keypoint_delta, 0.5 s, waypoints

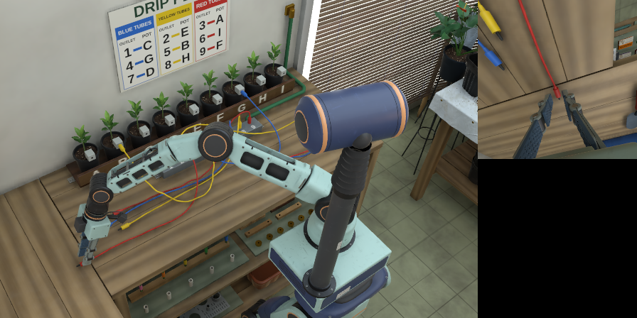R -417 1442 915, -29 94 -17, 53 1 -85, 26. Base. Camera 1486, 3 73 68, 100 -4 0

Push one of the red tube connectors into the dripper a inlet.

R501525503499499496501499497 B500501500
